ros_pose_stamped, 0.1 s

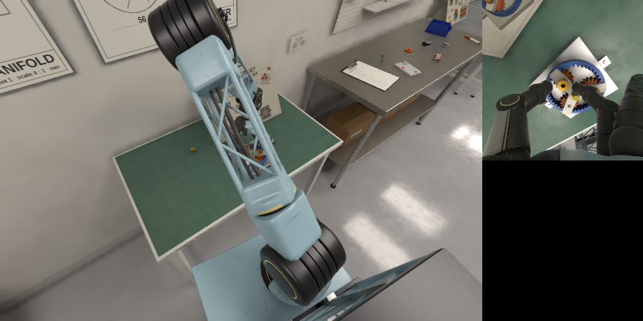R 635 -166 71, 0 1 -100, -61 -79 -1, 36, tips 0 -31 176, 30 121 160, 0 28 178, -30 122 159. Camera 7 171 868, 55 -27 -79, -44 -90 0
pose: {position: {x: 0.6350, y: -0.1665, z: 0.0710}, orientation: {x: -0.947, y: 0.322, z: 0.001, w: 0.004}}
gripper: {position: 0.0356}
thumb: {thumb_x: 0.0000, thumb_y: -0.0309, thumb_z: 0.1756}
index: {index_x: 0.0303, index_y: 0.1215, index_z: 0.1600}
middle: {middle_x: 0.0000, middle_y: 0.0281, middle_z: 0.1781}
ring: {ring_x: -0.0303, ring_y: 0.1222, ring_z: 0.1593}

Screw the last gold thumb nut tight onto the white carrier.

pose: {position: {x: 0.6403, y: -0.1557, z: 0.0898}, orientation: {x: -0.948, y: 0.318, z: 0.001, w: 0.004}}
gripper: {position: 0.0355}
thumb: {thumb_x: 0.0000, thumb_y: -0.0315, thumb_z: 0.1753}
index: {index_x: 0.0303, index_y: 0.1255, index_z: 0.1560}
middle: {middle_x: 0.0000, middle_y: 0.0278, middle_z: 0.1782}
ring: {ring_x: -0.0303, ring_y: 0.1243, ring_z: 0.1572}
